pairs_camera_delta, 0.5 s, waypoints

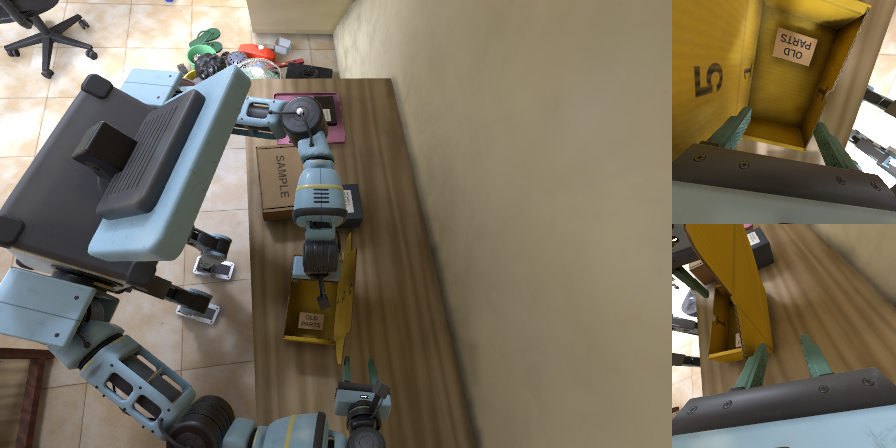R 54 329 812, -1 -43 90, 99 14 7, 46. L -57 145 914, -11 37 92, -99 -9 -9, 88. Base. Camera 1022, 12 -37 -92

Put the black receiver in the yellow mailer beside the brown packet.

R: position x=+0 y=+0 z=+0 rotation rx=+0.0 ry=+0.0 rz=+0.0 | L: position x=+11 y=-172 z=+75 rotation rx=+1.0 ry=-1.6 rz=-3.2 | base forward=+0 left=+0 turn_left=+0.0
